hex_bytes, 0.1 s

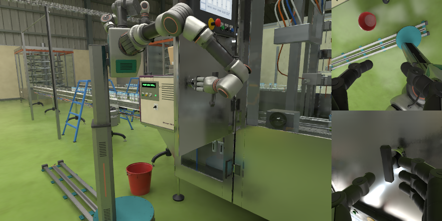R 182 58 1087, -28 -1 96, -96 -5 -28, 36, tips 0 -27 145, 23 26 147, 0 26 147, -23 27 147. L -163 -298 1906, 0 100 0, 28 0 -96, 43, tips 0 31 145, 23 -103 129, 0 -29 146, -23 -103 129. Base. Camera 1248, 0 17 99, 100 2 0

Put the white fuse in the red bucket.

800800800800800800B6D800800800800800800800800800800800800800800800800800800A7A800800800800800800800800800800800800800800800
